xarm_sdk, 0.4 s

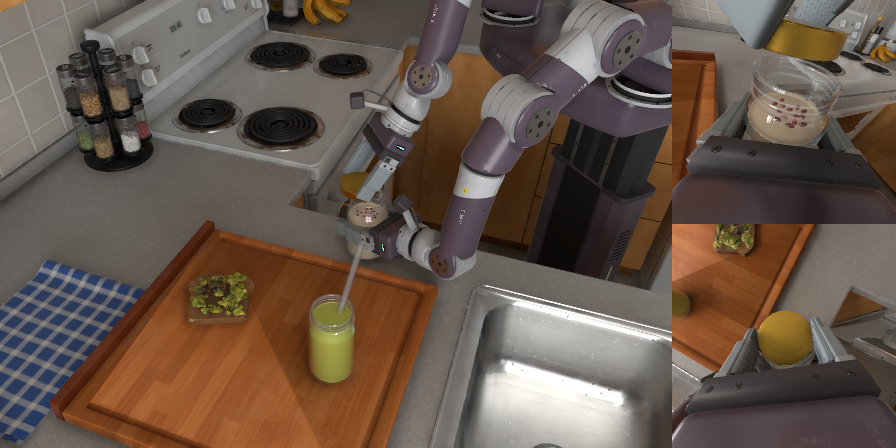R 526 25 165, 53 -8 -84, -15 -99 0, 72. L 518 16 69, 34 -93 -17, -94 -35 1, 84. Camera 932 818 791, -32 -70 -63, -91 41 0
right.set_servo_cartesian([526.3, 25.1, 164.7, -179.7, -32.6, -8.7])
right.set_gripper_position(651)
left.set_servo_cartesian([517.7, 15.7, 69.0, 178.0, -80.4, -67.7])
left.set_gripper_position(759)

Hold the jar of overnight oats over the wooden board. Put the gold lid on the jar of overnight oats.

right.set_servo_cartesian([512.5, 38.5, 154.9, -179.8, -32.5, -7.2])
right.set_gripper_position(558)
left.set_servo_cartesian([517.6, 15.9, 69.1, 178.6, -80.3, -68.3])
left.set_gripper_position(666)
